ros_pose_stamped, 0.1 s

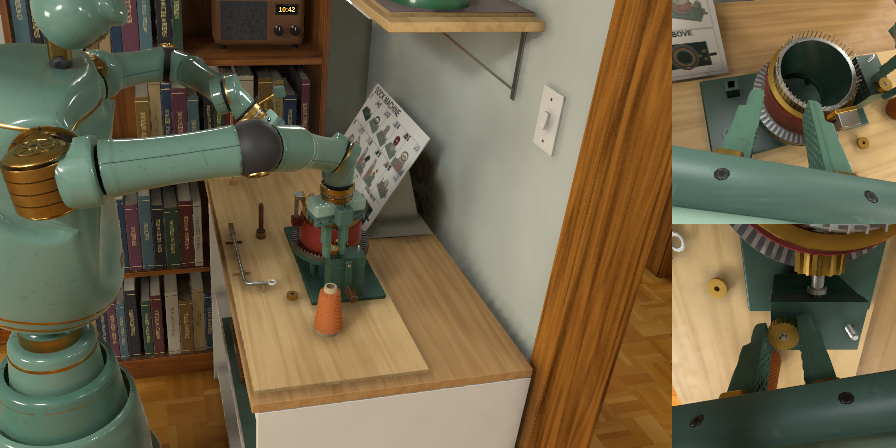R 578 -26 129, 1 0 -100, 97 26 1, 24. L 530 180 240, 71 -28 -65, -37 -93 0, 35. Base. Camera 282 -1269 882, 20 85 -48, 98 -20 6
right_pose: {position: {x: 0.5785, y: -0.0261, z: 0.1289}, orientation: {x: 0.608, y: 0.794, z: 0.002, w: 0.003}}
right_gripper: {position: 0.0236}
left_pose: {position: {x: 0.5304, y: 0.1803, z: 0.2400}, orientation: {x: 0.892, y: -0.172, z: 0.411, w: 0.078}}
left_gripper: {position: 0.0346}
base: {forward: 0.0000, left: 0.0000, turn_left: 0.000}

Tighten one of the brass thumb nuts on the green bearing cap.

right_pose: {position: {x: 0.5778, y: -0.0261, z: 0.1284}, orientation: {x: 0.608, y: 0.794, z: 0.001, w: -0.002}}
right_gripper: {position: 0.0376}
left_pose: {position: {x: 0.5301, y: 0.1802, z: 0.2401}, orientation: {x: 0.892, y: -0.172, z: 0.412, w: 0.078}}
base: {forward: 0.0001, left: 0.0001, turn_left: 0.000}
